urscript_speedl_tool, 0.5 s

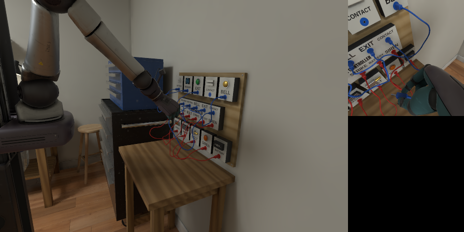R 4 183 812, 12 71 70, 88 25 -41, 0, tips 16 37 125, 16 59 126, 6 45 65, -10 42 58, -21 41 52. Base. Camera 456, 1 23 97, 100 -4 0

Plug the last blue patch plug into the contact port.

speedl(in_tool([0.133, 0.042, -0.054, -0.36, 0.19, 0.57]), a=5)
rq_move(255)
set_thumb([0.000, 0.000, 0.000])
set_index([0.000, 0.000, 0.000])
set_middle([0.000, 0.000, 0.000])
set_ring([0.000, 0.000, 0.000])
set_little([0.000, 0.000, 0.000])
set_base([0.000, 0.000, 0.000])
